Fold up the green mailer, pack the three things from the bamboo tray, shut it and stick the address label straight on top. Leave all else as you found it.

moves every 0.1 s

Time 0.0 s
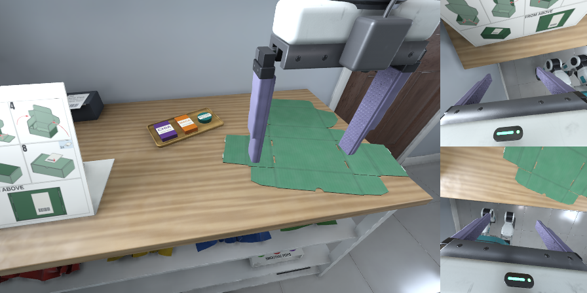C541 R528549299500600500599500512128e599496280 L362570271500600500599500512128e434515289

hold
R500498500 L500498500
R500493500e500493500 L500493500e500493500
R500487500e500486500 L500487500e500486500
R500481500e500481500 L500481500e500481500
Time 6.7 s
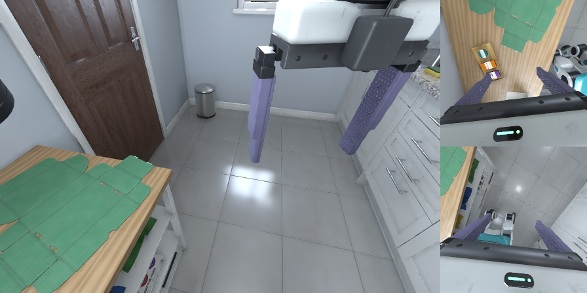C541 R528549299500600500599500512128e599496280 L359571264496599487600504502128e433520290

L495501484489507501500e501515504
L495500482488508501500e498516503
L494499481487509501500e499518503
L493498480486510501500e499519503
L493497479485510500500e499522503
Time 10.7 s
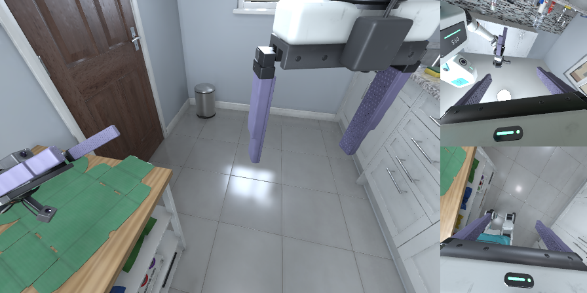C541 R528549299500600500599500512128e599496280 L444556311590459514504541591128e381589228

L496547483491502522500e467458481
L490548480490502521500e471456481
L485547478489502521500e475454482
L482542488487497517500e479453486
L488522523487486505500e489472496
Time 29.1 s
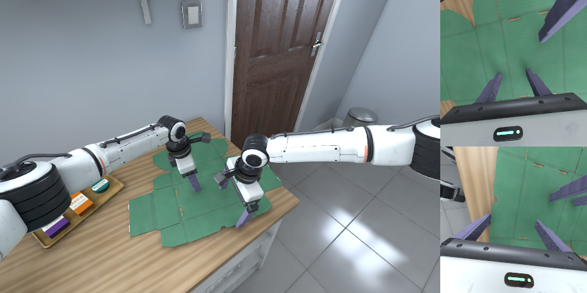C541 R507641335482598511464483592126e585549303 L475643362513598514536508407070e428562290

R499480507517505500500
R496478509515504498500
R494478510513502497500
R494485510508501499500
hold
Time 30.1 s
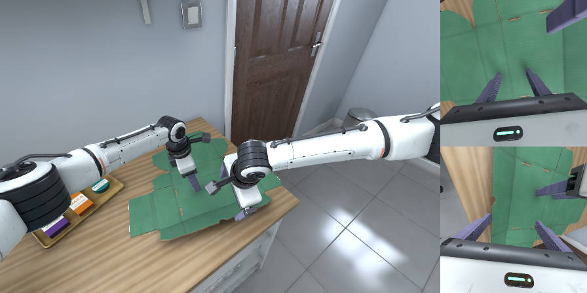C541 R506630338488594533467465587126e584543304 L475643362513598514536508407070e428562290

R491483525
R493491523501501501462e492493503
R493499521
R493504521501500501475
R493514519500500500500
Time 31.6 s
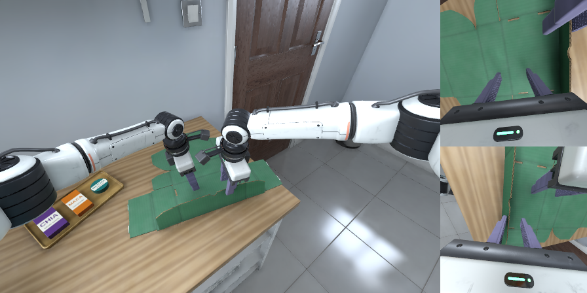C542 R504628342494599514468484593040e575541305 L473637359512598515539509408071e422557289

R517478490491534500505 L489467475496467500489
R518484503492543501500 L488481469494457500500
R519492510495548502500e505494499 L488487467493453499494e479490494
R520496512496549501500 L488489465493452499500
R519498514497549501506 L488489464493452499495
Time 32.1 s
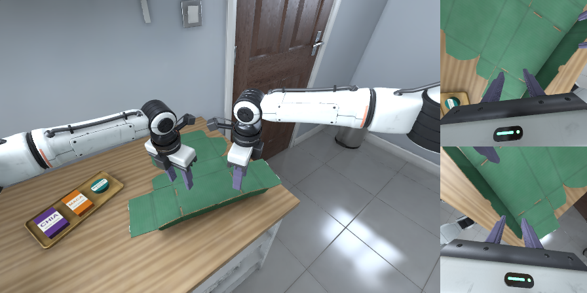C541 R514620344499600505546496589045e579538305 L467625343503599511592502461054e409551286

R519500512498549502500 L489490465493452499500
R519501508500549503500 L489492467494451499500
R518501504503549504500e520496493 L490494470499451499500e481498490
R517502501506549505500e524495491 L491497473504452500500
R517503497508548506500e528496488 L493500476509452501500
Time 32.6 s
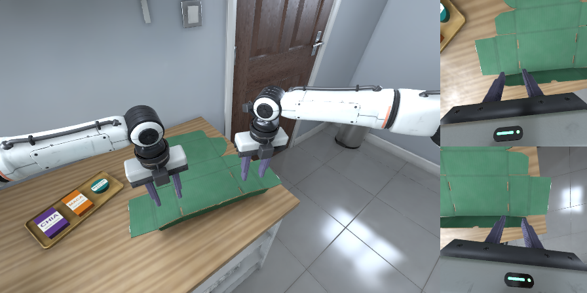C541 R525621348497600509599501515046e588538302 L461621326497600509586498550049e399551281

R517504494510548507500e526498488 L494503478511453502497
R516504492511548507500e524502488 L494504480512453503500
R515504491511546507500e519504490 L494504482513455503500
R512504493509535505500e511504494 L496504486510466503500
R508503495506523503500e503502498 L498503491507477502500
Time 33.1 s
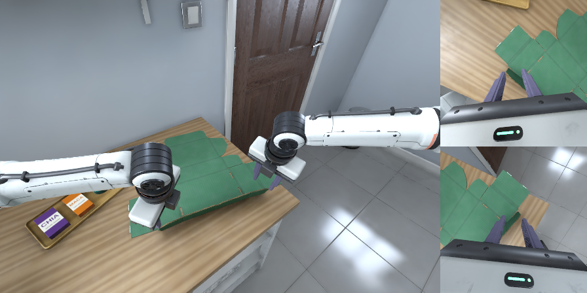C541 R533623344501595530577518439046e599539296 L458623315480595522524483596046e400555281

R505503496504518503500e502502499 L498503493505482501500
R505501497504518503500 L498502493505483501500
R506501496504517502500 L499501494505484502500e510529497
R505502497503512501500 L499501495504488501500e509539492
R502501499502506501500 L498502497502494501500e505525493
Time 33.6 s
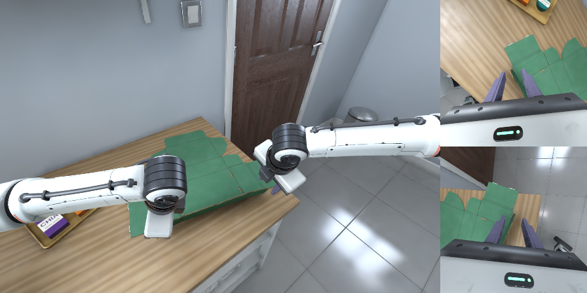C541 R536623342507593536554527420046e600540296 L458623312471593523495474596046e404565280

hold
L500500500500500500500
hold
hold
R501511503501500500500 L499511501501499501500e501509497
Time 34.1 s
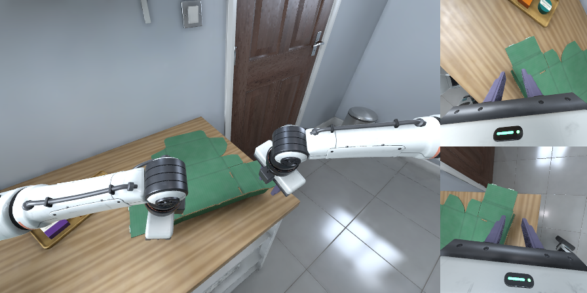C541 R536624342507593537553528420046e600540296 L457624312470592524493473596046e405568279

R503521507502500501500 L498521502502499501500e502515494
R503526509503499502500 L498525503503499501500e502517492
R503523509503499502460 L498523503503499502460e502515493
R502514505502500501460 L499514501502500501460e502509496
R500504501501500500460 L500504501501500500460
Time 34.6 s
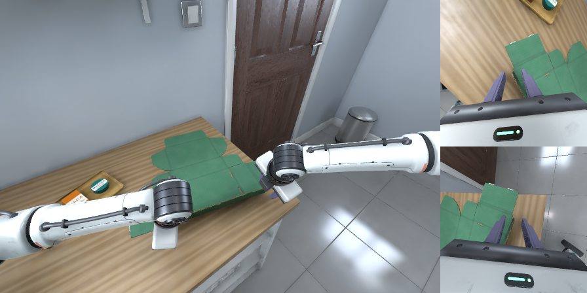C541 R537635346505591541552532421046e600546295 L456634313467591527492469595046e406575276

hold
R500500500 L500500500
L500500500500500500473
hold
hold
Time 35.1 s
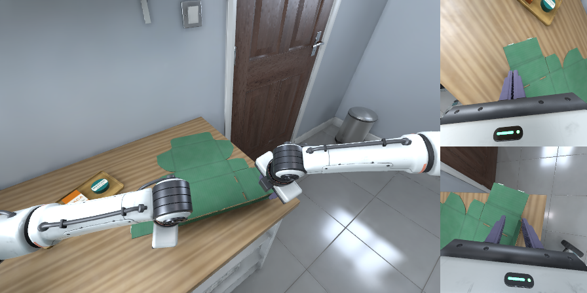C541 R537635346505591541553532421035e600546296 L456633314467590528491467594002e406575276

hold
R500500500500500500475
hold
hold
R498500501500498499500 L499504499498504502500
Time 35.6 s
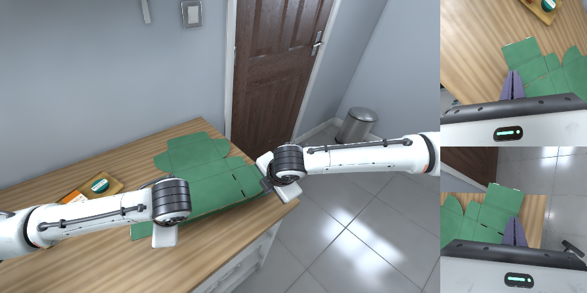C541 R537634346505591542553533422002e600546295 L456633314468590528491467594002e405575276

R491495507501487495500 L496499510496515505500
R482491512503475491500 L493495521495528509500
R478490508504469489500e487489508 L495494523495536511500
R478491501504466488500e490488506 L501494518495538512500
R478493496504465489500e493489504 L507495513496539513500
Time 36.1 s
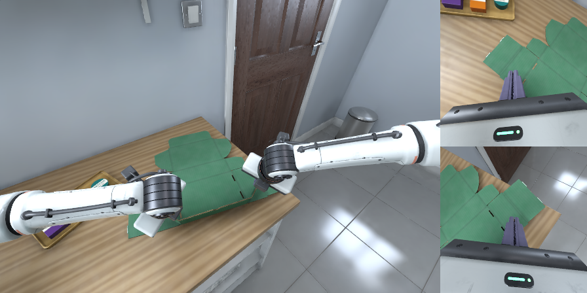C541 R528631349500588548589522460002e595542298 L455630323472587540550478583002e402566278

R477494493505466489500e495489503 L509496511496539513500
R476495490504466489500e494491503 L512497509495539512500
R476496489504466489500e494489503 L514498506495539512500
R476497486504466490500e492489503 L516500503495539512500
R476498483504466490500e491490503 L517502500495539512500
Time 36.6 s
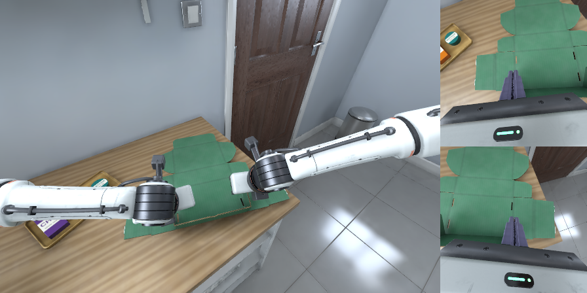C541 R516629342489586549597499524002e590535301 L463628327487585552597499525002e399557279

R476498481504466490500e491488503 L517503496494539513500
R478498479503466491500e491487502 L517504493495539513500
R480500476503465491500e497495500 L517506490495538513500
R481501473503465491500e499501500 L515507486495538514500e501484504
R483502472502465491500e497498501 L513508483496539514500e502483504
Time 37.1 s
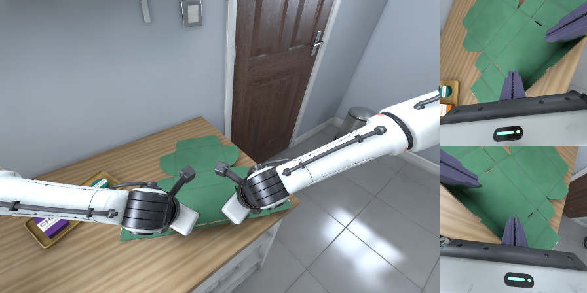C541 R505630329479588544560476576002e583531303 L473629322506587549585522452002e398548280

R485502471501465490500e497498501 L512509481496539514500e503484504
R489504473501464490500e500500500 L510511481496539514500e505485505
R493503478501467492500e504500499 L508510484497533513500e506486506
R499498494500492500500e510506498 L500506496499507505500e503497504
R503493510498519509500 L491501509500480496500
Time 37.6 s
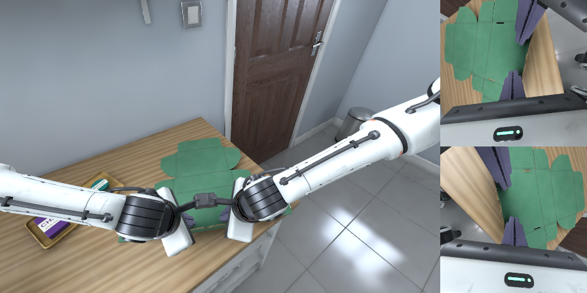C541 R501633321476590537524469592002e580532304 L477631316514589543553530421002e399542282

R506492516498531513500 L485500514500468491500
R509492517498533514500 L483499515501465490500
R512492516498534514500 L481499513502465490500e497516496
R514493514498534514500e514513495 L480500510502465490500e497514496
R516494512497534514500e514512494 L479500507502464490500e497514496
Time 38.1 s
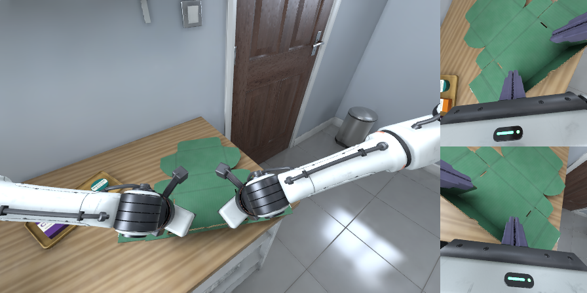C541 R507630329483586548579482559002e586541302 L469629322503587550594514469002e395549279

R517496510497533514517e514512494 L479500505502465490517e498514496
R516499506497528512500e512512494 L481501504502470492500
R513499503497523510540e510509495 L484501502502475494540
R513500503497520508540e508505496 L487500501502478494531
R511501502498516506540 L490500499502482495540
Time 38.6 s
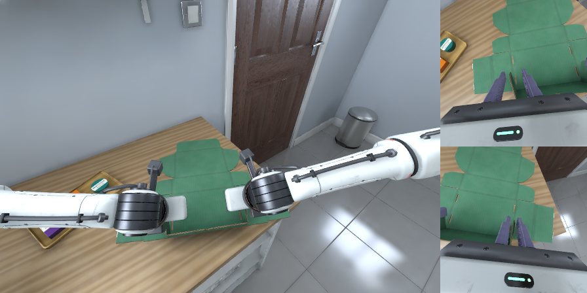C541 R515629332491586551599501516030e591546300 L460629322491586550598500518056e394555276

R506501501499510503540 L494499500502489497540
R502500500500503501540 L498500500501496499523
R500500500500500500540
R500501500500500500540
R500501500500500500540
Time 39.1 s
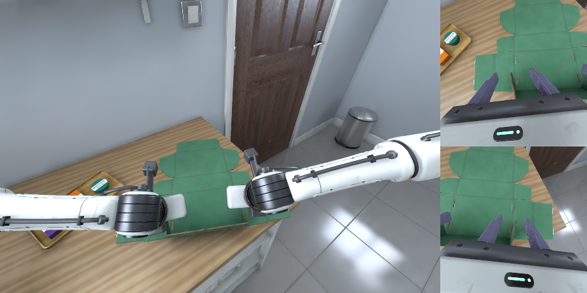C541 R515629333492585551599503510074e592547300 L459629322489586551597498524090e394556276

R500500500500500500527
hold
hold
hold
hold
hold
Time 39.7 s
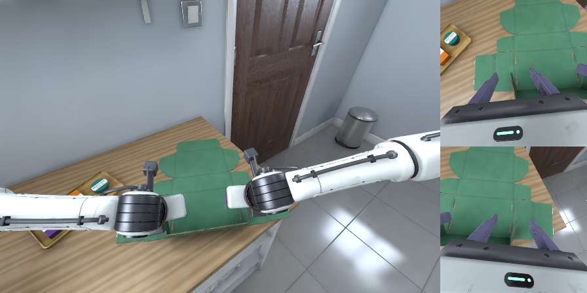C541 R515629333492585551599503510090e592547300 L459629322489586551597498524090e394556276

R501502504498499500494 L498501503498501500494
R503508522490498498500 L490507519490502498500
R505512541481497498488 L482512537481503495488
R503512545479497499500 L480513542479503494500
R503511541481497499500 L483511538482503495500
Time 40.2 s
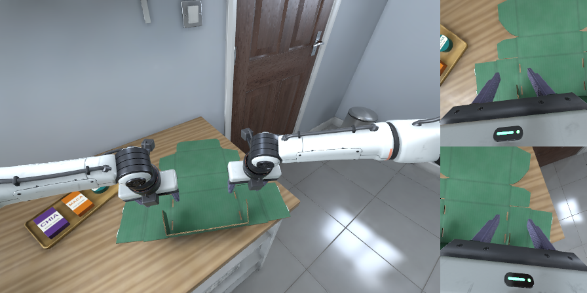C541 R517633347493595530599503513078e588545301 L453633335496595530598498521078e393553276

R503510535484497499494 L486509533485503496494
R503508529487498499500 L488508527487502496500
R503507525489498499500 L489508522489501497500
R503506524490498499500 L489507521491502498500
R503505519492499499500 L491505518493502498500
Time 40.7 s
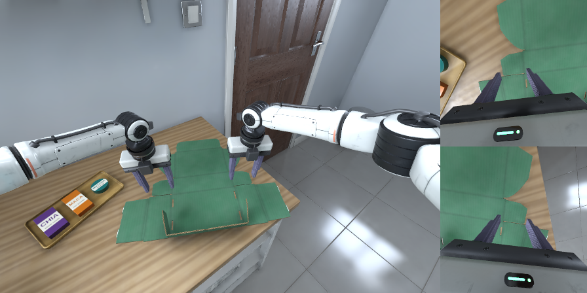C541 R518638363494600503598505517072e570551306 L446638350504600505598495518072e406555283

R502503511496499500500 L494503510495501499500
R501501505499500500500 L497501504
hold
hold
hold
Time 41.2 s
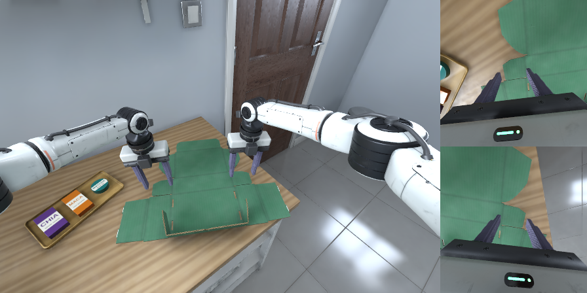C541 R518638366494600499598506517072e563553306 L445639353505600501598495517072e411556285

R501500501
R501500501
R501500502
R501500501
hold
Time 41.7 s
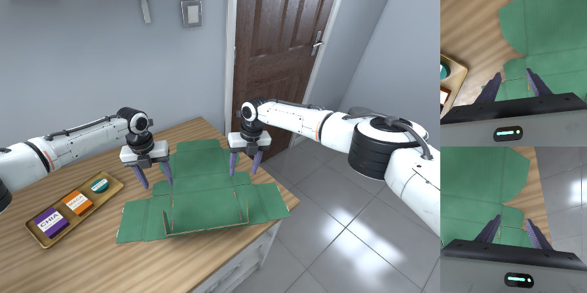C541 R519638366494600499598506517072e563553306 L445639353505600501598495517072e411556285

hold
hold
R501506499 L501506500
R501512497 L502512499
R501515496500501500500 L502515498500501500500
R500513495 L503513498e503503500
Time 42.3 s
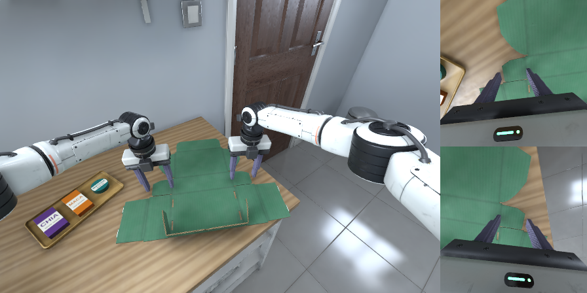C541 R519643365494600500598506516072e564555306 L445643352505600501599495517072e412558285

R495508496 L507508500
R490501498 L511500502
R490492498 L508492501500500499500
R492483499e500488503 L508483501
R489478498499500504500 L511479501501501496500
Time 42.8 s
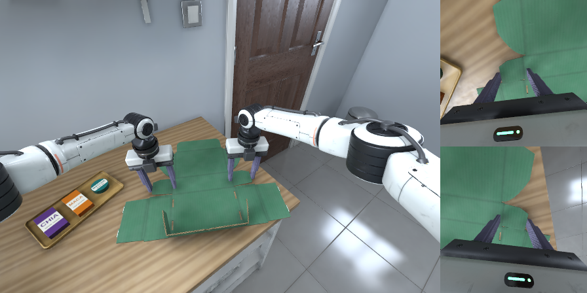C541 R517641364496600500599504516073e563554306 L448641353504600501599496517073e413557286

R486478497499500507500 L514478501501501494500
R482477496498500511500 L518476502501500490500
R477476496497499514500 L523475503502500486500
R472478495497499516500 L527478504503500484500
R473480496498500515496 L526481504502500484497
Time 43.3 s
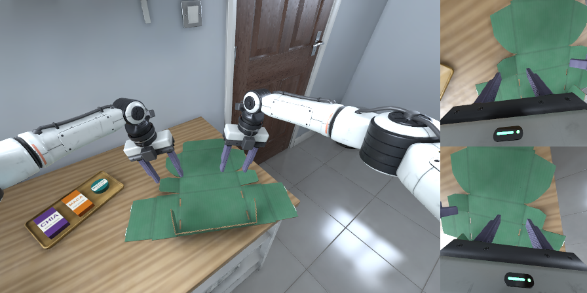C541 R508629363477597496596524515072e569550306 L457629354523597504596477516072e408555285

R474488496498500513500 L527489504502500487500
R475499496498500509476 L524499504501500491477e505504501
R479514497499500505500 L520513504501500495500e510507503
R485525498500500502485 L514525503500500498470e513512502
R490531498 L511532501
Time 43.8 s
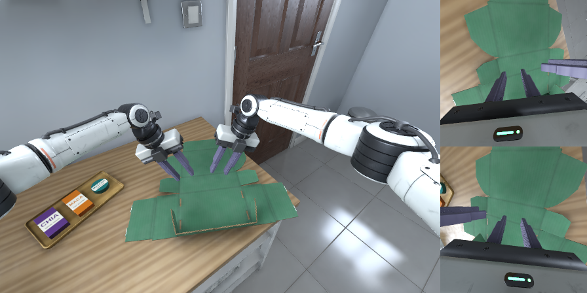C541 R496632361463593494591538515040e565555306 L469632356537593506592463515040e412559285

R494528499501500499500e487511499 L507528501500500501500
R503509501502500494500e493496501 L496509499500500506500
R514488503502501488500 L485488498499500512500
R523483504503500484500 L477483497498500517500
R527491504503500481500 L473490496497500519500
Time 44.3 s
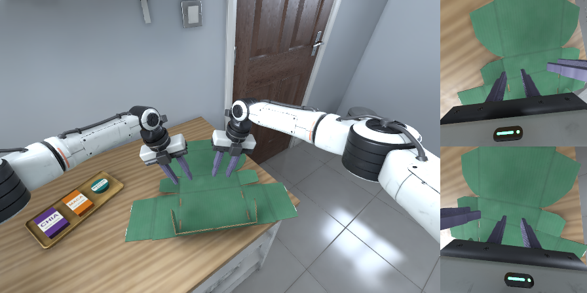C541 R500634362478597497596522516040e561553306 L465634356521598504596478516040e416557287

R526501504502500483500 L475500496497500517500
R522507504502500486500 L478507497498500513500
R514506503501500491500 L486507499499500509500
R506503502 L494503499499500504500
R502501500500500499500 L498501500
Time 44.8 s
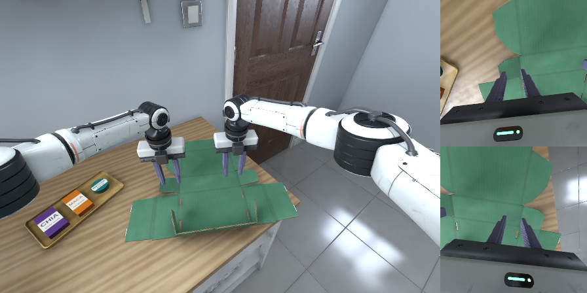C541 R510636363499600500599501516040e556551306 L456636354500600500599500516040e420554289

hold
L500500500500500500500
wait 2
L500500500
R499500500
R499500499
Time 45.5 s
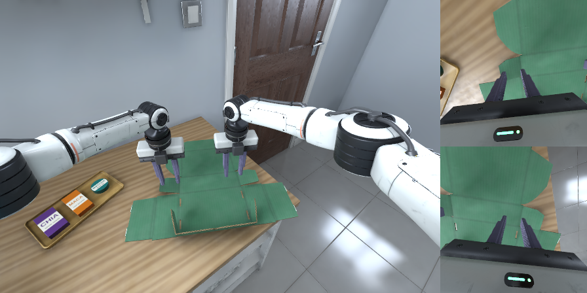C541 R510636363500600500599500516040e556551307 L455636354500600500599500516040e420554289

hold
hold
hold
R516501502500500502516 L496500499500500498518
R532502503500500505531e536498500 L493499498501501495532
R538504503499501506500e539499497 L493502498501501494500
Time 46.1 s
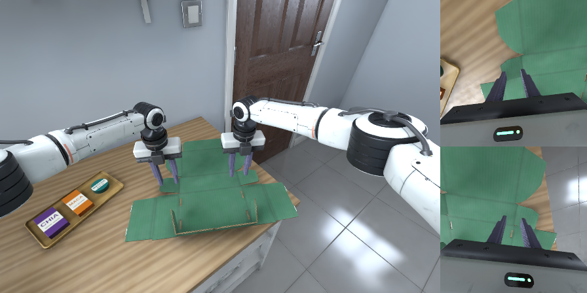C541 R517636364496600500599504516046e564550306 L454636354504600501599496516051e416555288

R534507503499501505500e530503496 L495507498501500495500
R519517502499500503500 L498514499
R504524501 L502516500500500499500
R493517498 L507510502
R489504498 L510503501
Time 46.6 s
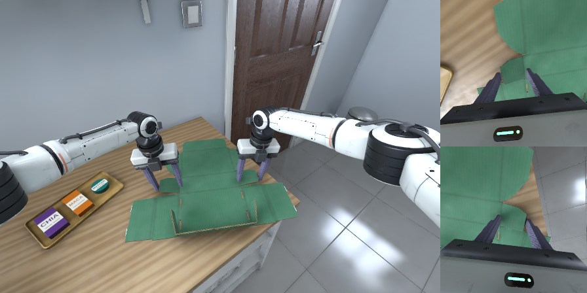C541 R525644364492600499598509515072e570555305 L454642353509600501598491515072e415558287

R489495499500500502500 L506496501500500498500
R489489499499500505500 L503492500500500496500
R486485498499500507500 L504490500501501494500
R485484497499500507500 L505489500501501493500e488494497
R483484497499500508500 L505488500501500492500e487495496
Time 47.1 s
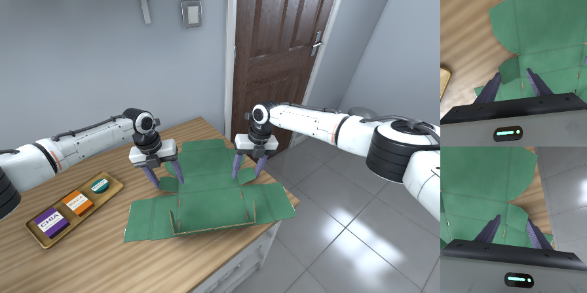C541 R520638364485599498598516514072e572553305 L455637354515599502598485515073e412557286

R483485497499500508500 L504488501501500492500
R484484498499500508500 L503489501501500492500
R484485497499500508500 L504488500501500492500
R479484497499500509500 L511483501501500490500
R474484496498500510497 L518481503502500489495
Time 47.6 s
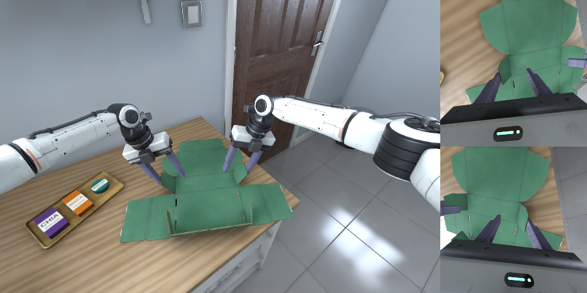C541 R510630362469595496594531514071e574552305 L458630354531595504594469515072e406557283

R471489496499500507500e491499503 L525488504501500493500
R470497496499500504500e485498503 L528499504500500498474
R476509497 L523513503
R484520498500500500471 L514524502500500500468
R489530498 L509530501
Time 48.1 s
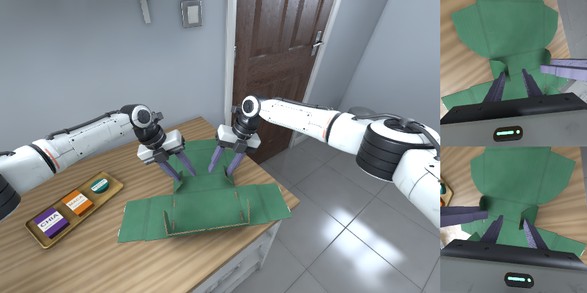C541 R497631360463593494592537514047e567554306 L470632356537593505592463514041e413559286

R493530499501500499500 L506527501
R504511501501500494500 L496508500500500506500
R515489502502500488500 L485488498499500513500
R523483504503500484500 L477484497498500517500e504475508
R527491504503500482500 L473491496497500518500e508481507
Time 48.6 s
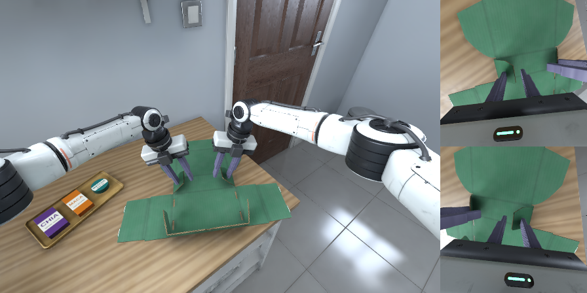C541 R501634361478598497596522515040e562553306 L466635355521598504597479514041e416556288

R526501504502500483500 L474500497497500516500e510490505
R521507503502500486500 L478507497498499514500
R514506503501500491500 L486506499499500509500
R506503502500500496500 L494503500499500504500
R502502500
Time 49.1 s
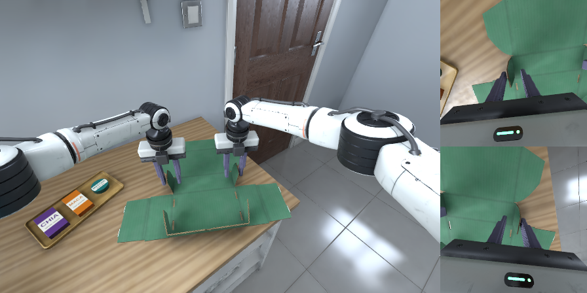C541 R510636363499600500599501515040e557550307 L456636354500600500599500515040e421554289

L500501499
R500500500
hold
L500500500500500500460
hold
hold
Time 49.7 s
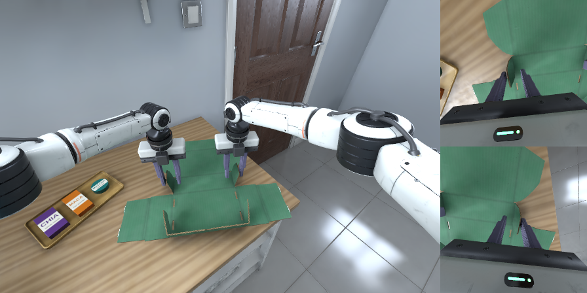C541 R510636363499600500599501515040e557550307 L456637354500600500599500515040e421554289

hold
hold
hold
R500500499 L500500500501500500500
R501498497 L500498499508500502500
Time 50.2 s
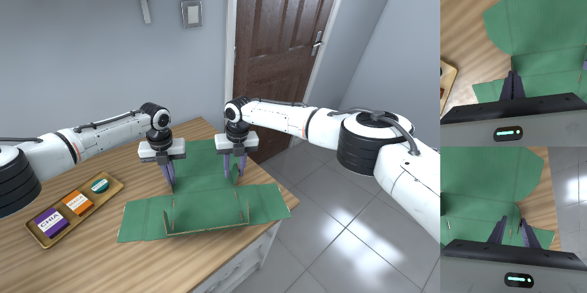C541 R510636362499600500599501515040e558550307 L456636354500600500599500515002e420554289

R501496496 L501496497516500503500
R501495494 L501496494520500503500
R501495493 L501496492521500503500
R502496494 L502497491521501503500
R502496494 L502498491521501503500
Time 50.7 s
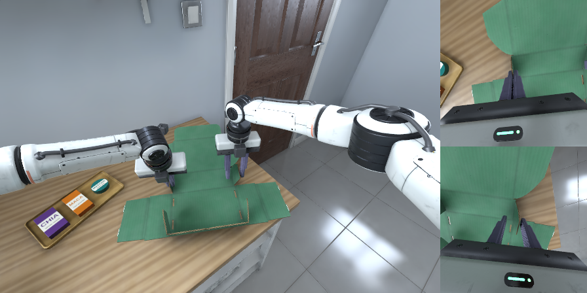C541 R511634359499600500599501515040e562549307 L456634351493593536599501516002e403551283

R501498494 L502499491522501503500e485503491
R501501494 L502500491523500503500
R501505494 L502500492523500504500
R501506495500500500460e503498500 L502501492523500504500
R500505496 L502500494517500502500
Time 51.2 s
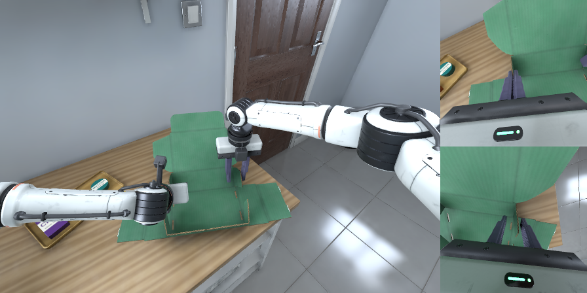C541 R512635356499600500599501515040e565548307 L457634346489569571599500516002e398558279

hold
R500501499 L500500501502500501500
hold
hold
L499500500501500500538
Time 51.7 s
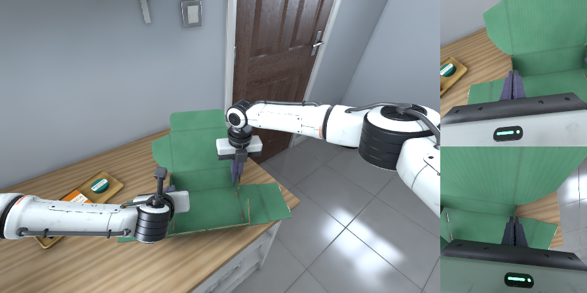C541 R512635356500600500599500515002e565547307 L458634345488565575599500515002e399560278

hold
hold
hold
hold
hold
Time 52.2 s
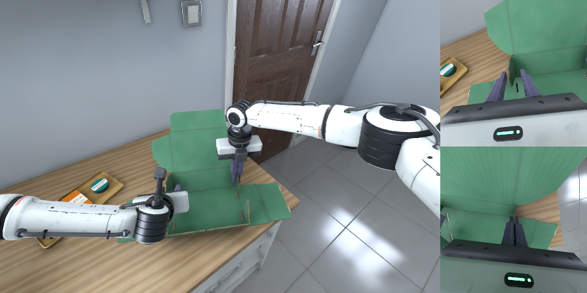C541 R512635355500600499599500515002e565547307 L458634345488564576599500515040e398560278

hold
R501501499507500501500 L501499496501500500500
R501501497516500502500 L501498490503500501500
R502501494521500503500 L500498486505500501500
R501501493521500503500 L501497485506500501503
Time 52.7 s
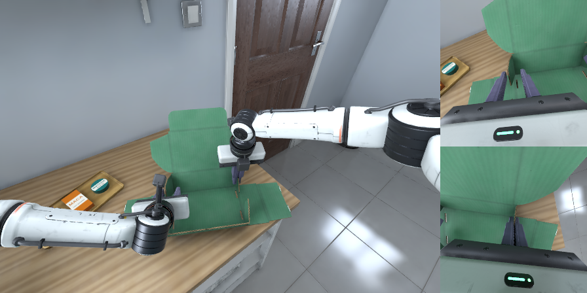C541 R512636354497598519599500515002e575544306 L458633341488561578599500515040e398562277

R501502493521500503500 L500498486506500501500e501506498
R501503493521500503500 L500498486506500501504e501505499
R501504493520500503500 L501497487505500500500
R500504494520500502500 L501498487504500500500
R499501497516500502500 L500499491504500501500
